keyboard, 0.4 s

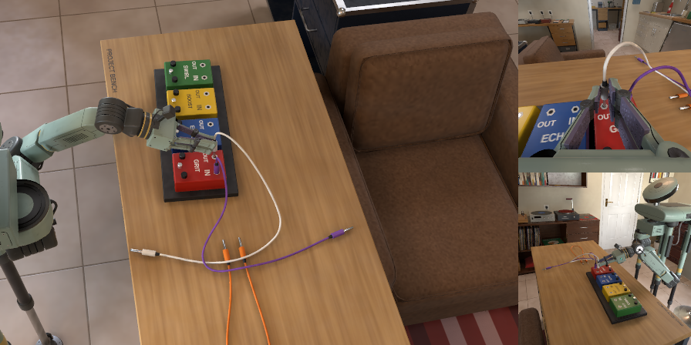R -41 1419 1106, 93 37 0, 1 0 -100, 13. Base. Camera 1540, 5 81 58, 100 -6 0

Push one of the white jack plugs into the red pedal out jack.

> f8 x13
